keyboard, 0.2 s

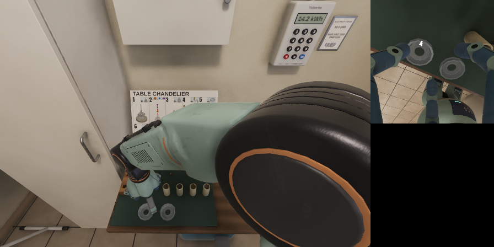R -130 557 245, 1 100 0, 100 -1 0, 66, tips 0 -41 146, 35 21 146, -36 20 147. Base. Head 0 41. Camera 636, 0 66 75, 100 0 0

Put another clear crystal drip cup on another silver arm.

> a10 f18 s18
